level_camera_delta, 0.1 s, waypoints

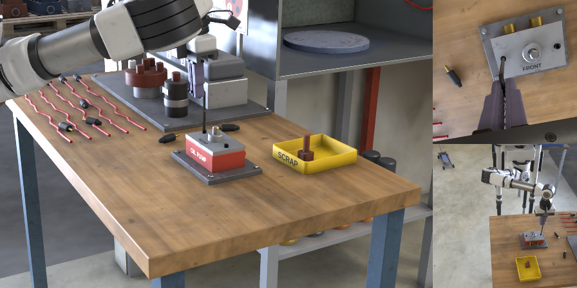R -36 375 1287, 7 100 3, 47 0 -88, 4. Base. Camera 528, 0 36 93, 100 -1 0

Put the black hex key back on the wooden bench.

R501500501500507500496 B500500500
